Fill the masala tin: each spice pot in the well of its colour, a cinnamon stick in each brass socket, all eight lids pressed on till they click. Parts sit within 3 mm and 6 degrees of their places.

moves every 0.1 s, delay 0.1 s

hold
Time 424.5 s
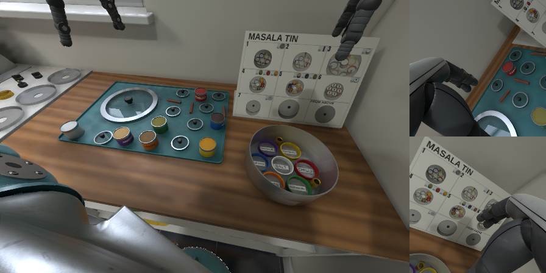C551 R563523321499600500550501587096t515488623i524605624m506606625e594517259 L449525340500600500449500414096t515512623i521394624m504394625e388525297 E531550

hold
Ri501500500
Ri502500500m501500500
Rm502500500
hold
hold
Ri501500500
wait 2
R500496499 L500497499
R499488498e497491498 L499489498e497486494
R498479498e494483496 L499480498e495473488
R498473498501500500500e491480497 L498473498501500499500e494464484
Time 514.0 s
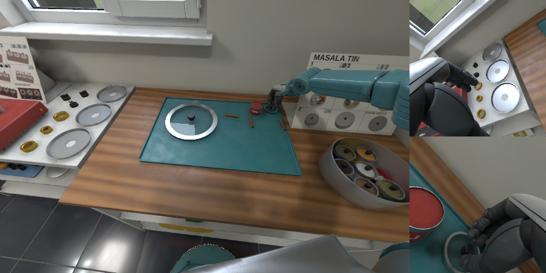C551 R588616395500600504496496600022t515528625i524566625m507565625e607541304 L389525282500600500520500402096t515512623i521394624m504394625e377516200 E489550

R500501500t500506500i500496500m500495500
R500501500t500505500i500496500m500495500
Rt500505500i500496500m500495500
Rt500500499i500495500m500499499
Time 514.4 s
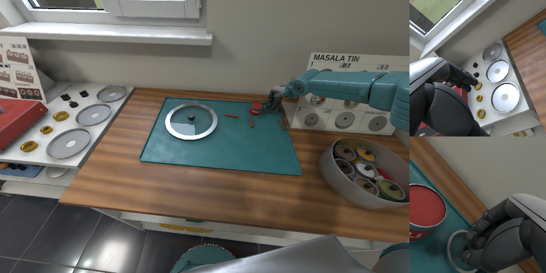C551 R588617395500600505496495600010t515535625i524561625m507559626e607542304 L389525282500600500520500402096t515512623i521394624m504394625e377516200 E489550

Rt500500499i500495500m500500499
Rt500506498i500499499m499497498
Rt501512497i499498499m499495499
R500493500500499500500t501514497m499494499
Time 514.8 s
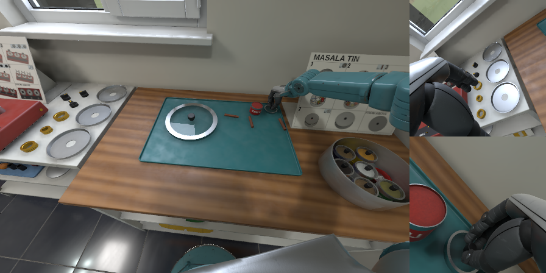C551 R588617395500600505496495600009t515534625i524558626m507558625e607542304 L389525282500600500520500402096t515512623i521394624m504394625e377516200 E489550

R500480500t501512497i499496499
R498470500500498500500t501510497i499495498m500494497
R494466499500495500500e506484496
R487469498500493500500t500509497e503484498
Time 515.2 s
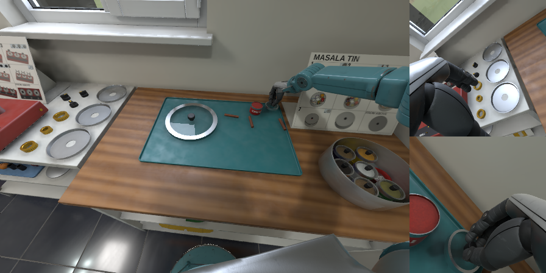C551 R587610395500600505494495600007t516537625i524559626m506558626e609539303 L389525282500600500520500402096t515512623i521394624m504394625e377516200 E489550

R479475497500493500500
R471481495500492500500
R463483493500489500500
R464487493499489500500
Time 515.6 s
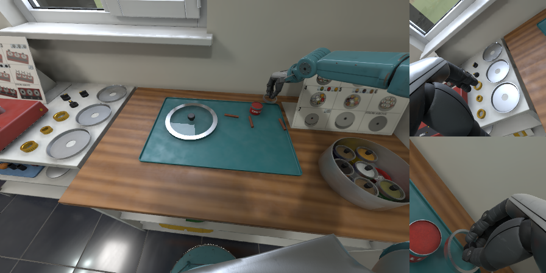C551 R579599394499600505484495599007t516537625i524559625m506558625e609534302 L389525282500600500520500402096t515512623i521394624m504394625e377516200 E489550

R472494494500491500500
R484500495500494500500
hold
hold
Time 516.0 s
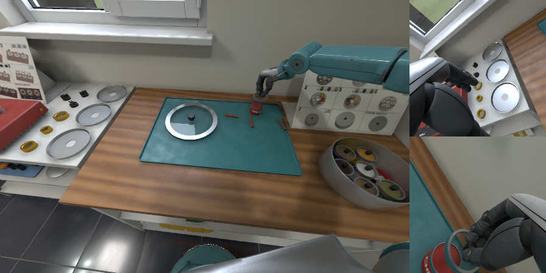C551 R568596391499600505471495595007t516537625i524559625m506558625e608532303 L389525282500600500520500402096t515512623i521394624m504394625e377516200 E489550

R500500500
hold
R500501500
R500510499499500499500
R500518499499500498500e495503504
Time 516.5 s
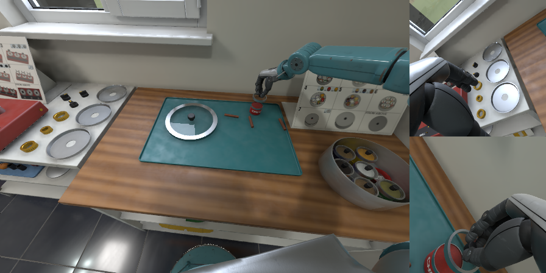C551 R567597391499600504470495595007t516537625i524559625m506558625e608532303 L389525282500600500520500402096t515512623i521394624m504394625e377516200 E489550

R500521499
R499518500
R500516499
R500514500
